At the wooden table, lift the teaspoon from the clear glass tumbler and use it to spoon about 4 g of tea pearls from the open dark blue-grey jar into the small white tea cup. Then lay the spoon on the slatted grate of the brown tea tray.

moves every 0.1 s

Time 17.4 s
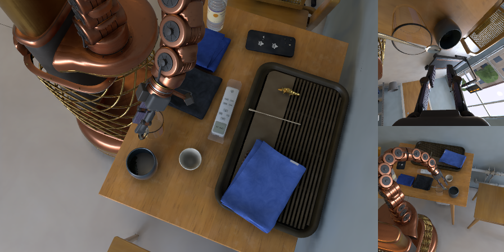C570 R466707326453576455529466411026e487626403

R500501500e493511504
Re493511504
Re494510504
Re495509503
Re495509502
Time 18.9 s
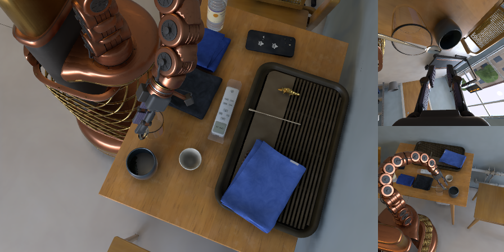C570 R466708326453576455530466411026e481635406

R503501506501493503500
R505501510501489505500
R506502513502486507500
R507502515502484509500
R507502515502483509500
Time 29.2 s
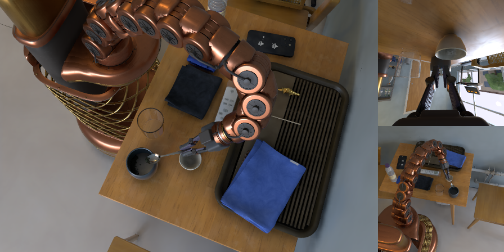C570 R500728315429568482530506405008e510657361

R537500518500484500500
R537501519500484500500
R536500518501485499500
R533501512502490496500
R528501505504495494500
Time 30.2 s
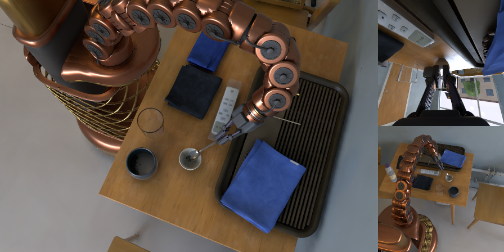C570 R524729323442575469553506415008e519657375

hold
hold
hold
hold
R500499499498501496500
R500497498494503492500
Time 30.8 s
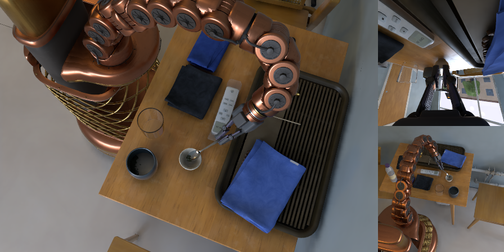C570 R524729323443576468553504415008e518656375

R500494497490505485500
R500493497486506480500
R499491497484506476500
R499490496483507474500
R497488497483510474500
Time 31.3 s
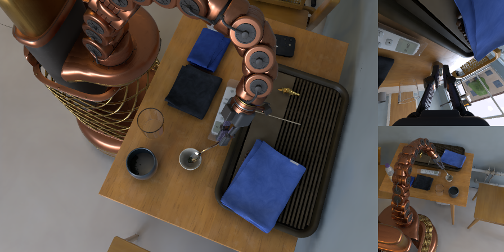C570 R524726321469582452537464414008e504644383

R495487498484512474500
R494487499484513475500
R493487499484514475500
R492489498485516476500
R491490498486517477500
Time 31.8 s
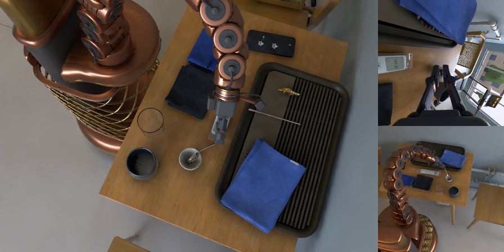C570 R521720321491575435496434425008e493639400

R492492498488516479500
R493491498489515481500
R495495499493511487500
R497498500496506493500
R499499500498503497500
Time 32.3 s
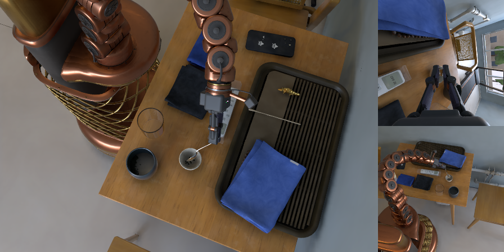C570 R518716319496564423456430444008e494645412

R500499500
R499496499503498502500
R498491498508495504500
R496483496513491508500
R494479495518487511500e471466460
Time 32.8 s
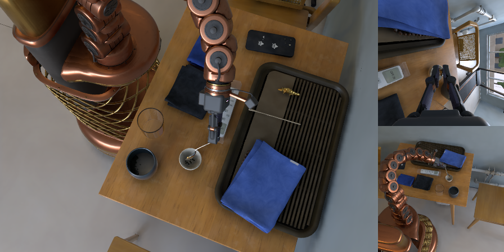C570 R517713319496569428461433438008e488637404

R489485495521485513500e472472455
R485494496522485514500e474481451
R481501495523484514500e477489448
R478504496523484515500e482497449
R478504496523484515500e490503452
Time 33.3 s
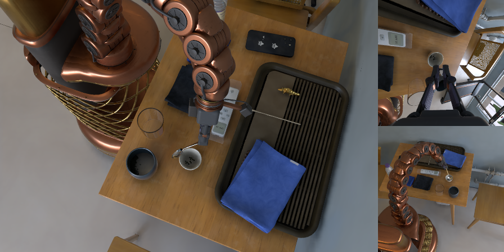C570 R510708317493591459496458409008e474627379

R478505497524484515500e499509456
R478509497522485515500e506513462
R481513498519487513500e511515469
R486511500514491509500e510512480
R492508500508494506500e507509488
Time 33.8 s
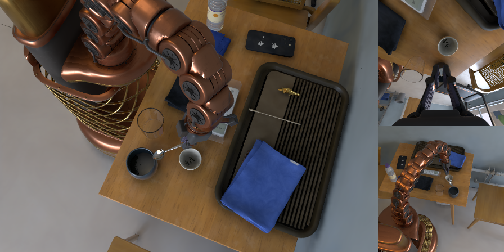C570 R498712315476597492527498404008e476633360

R496504501504497504500
hold
hold
R500500499
hold
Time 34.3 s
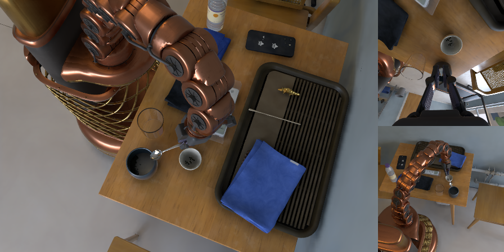C570 R497714315472596496531505405008e477634359

R500500500
R500500500500499500500
R496500500501497499500
R490500500501495498500
R483501501501492496500
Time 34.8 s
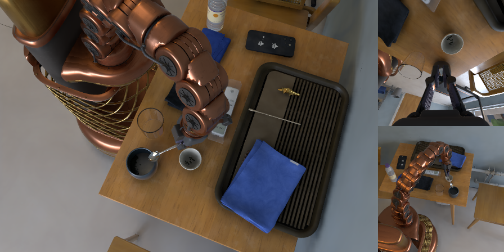C570 R494714315475597495536505407008e474634359

R478502502502489495500
R475502501503486495500
R474502500504486494500
R476507498505490491500
R482512494506495489500
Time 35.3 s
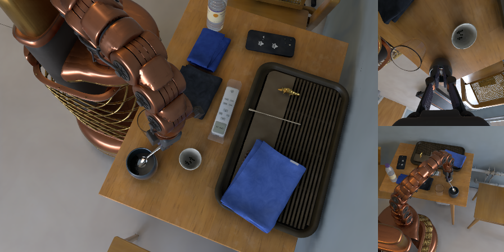C570 R482716315487599497555505417008e453632358

R488515494506498490500
R493516497505499492500
R496514500502500497500
R497511501498500502500
R498508502497500505500
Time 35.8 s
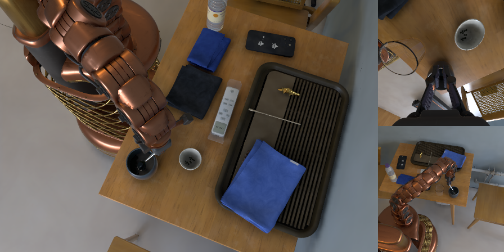C570 R478725314495600502557504418008e444637352

R497505501497500504500
R496502499
R495501497500500501500
R495501497
R496500497
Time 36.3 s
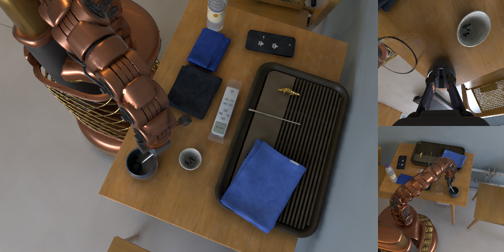C570 R476726313492600500557505418008e446636353

R497500498
R498501499
R500502500498500502500
R502503502497500505500
R505504504495500508500
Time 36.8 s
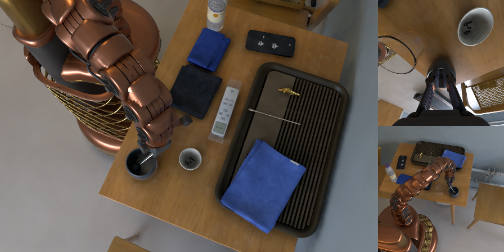C570 R476726313487599496557505418008e448636354

R507504504493500511500
R508503505492500513500
R508501505492500513500
R508501504491500513500
R509503504491500514500
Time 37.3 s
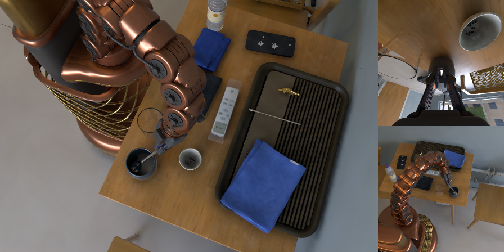C570 R480728316464592482555505417008e467636362

R509505505492500514500
R509504506492500514500
R509501506491500514500
R510499506491500514500
R511499505492500513500
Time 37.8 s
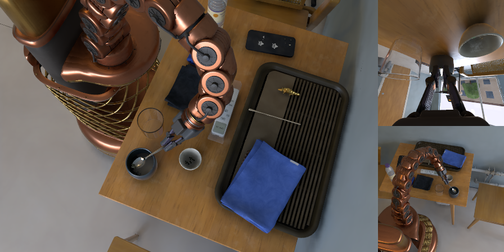C570 R485729319442575468554506416008e490642372

R516498505494500511500
R526499504496500507500
R536500504
R541501504
R543501503500501499500
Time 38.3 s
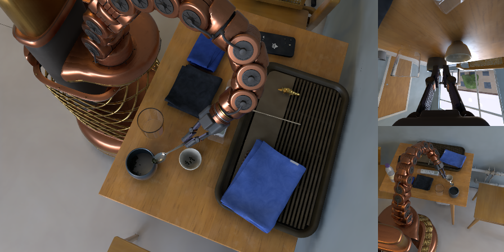C570 R502728321436568465553506415008e507650377

R542502504
R541500504
R536502503502500497500
R530502502503500494500
R521502501503500494500
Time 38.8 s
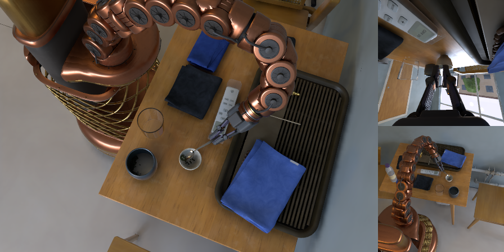C570 R522729323439573468552506415008e519657376

R513501500503500495500
R507501499
R503501500501500498500
R501501500
hold
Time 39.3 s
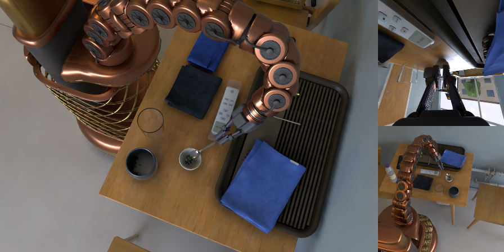C570 R524729323442576470552506415008e519657375

hold
hold
hold
R500498499497501496500
R500497499494502492500
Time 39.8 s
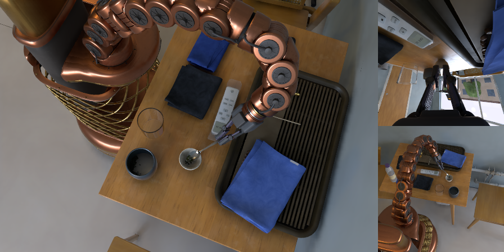C570 R524729323445577468552501414008e518656375

R500494498490504485500
R500493496486506480500
R499490496484507476500
R500490497483507474500
R498488498483510474500
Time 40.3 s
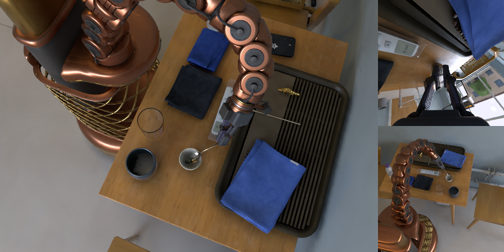C570 R524725321473583450533460415008e504644384

R495487498483512474500
R493488499484513475500
R492488499484514476500
R493489498485515476500
R492489498486516476500
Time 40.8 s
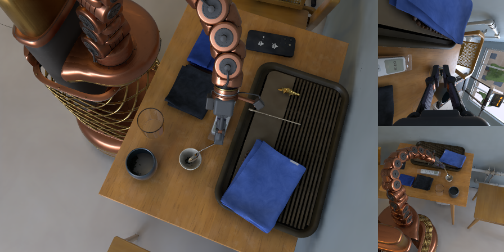C570 R521719320494573431486431429008e494641402

R492491498488517479500
R493491498489515482500
R495496499492511487500
R496497500495506492500
R500498500498503497500
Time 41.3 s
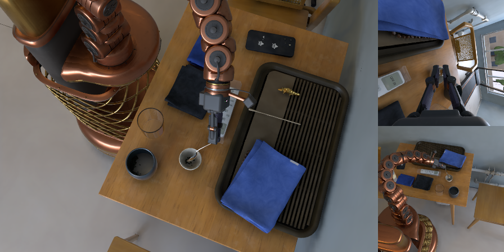C570 R518716320497563422455430445008e494647414

R500498500500501500500
R500496499504498502500
R498491498507495504500
R496484496513491508500e478468470
R493479495518488511500e473464460
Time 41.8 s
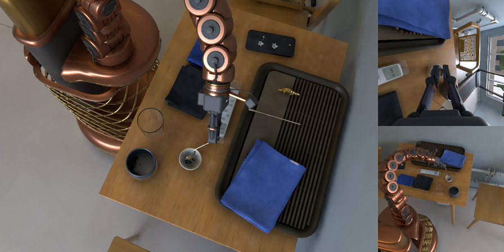C570 R516711319497573432467435432008e489639407

R489484494522485513500e471468453
R483495495523484514500e473477448
R480501495523483514500e476485446
R477504496524483515500
R477505495524484515500
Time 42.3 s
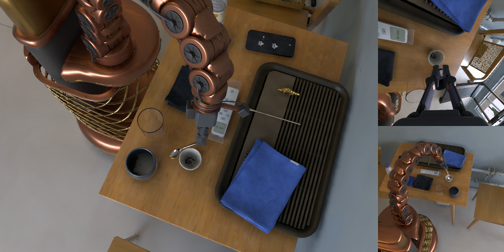C570 R507709316491594467505467406008e475627380

R477506496524484515500
R478509497522485515500
R480513498519487513500
R486512500513491510500
R492508501508495506500
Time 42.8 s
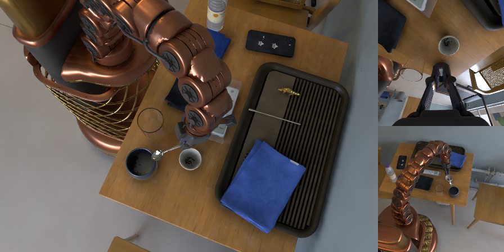C570 R497713315476597493529501404008e476632361

R496504501504497503500
hold
hold
hold
R496500497500502499500
R491500494501505496500
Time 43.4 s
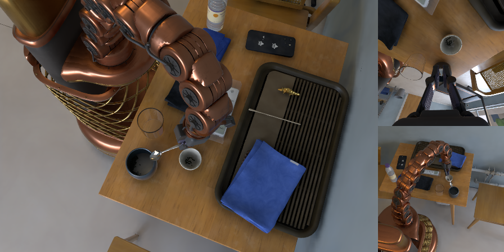C570 R496714315474596496530505405008e476633359

R485501490501509493500
R481501488501511491500
R479501488502511489500
R479502489502510487500
R481506494502506485500
